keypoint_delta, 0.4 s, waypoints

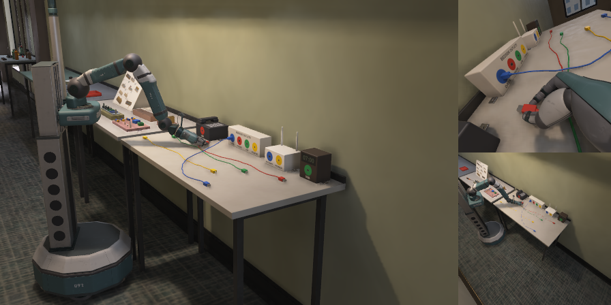R -131 669 2400, 74 48 48, 46 16 -87, 5, tips 16 32 124, 16 60 125, 7 44 66. Base. Camera 683, 0 29 96, 100 0 0

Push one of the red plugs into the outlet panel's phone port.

R525447479498513491493511499t500509498i501492497m500501497 B500500500
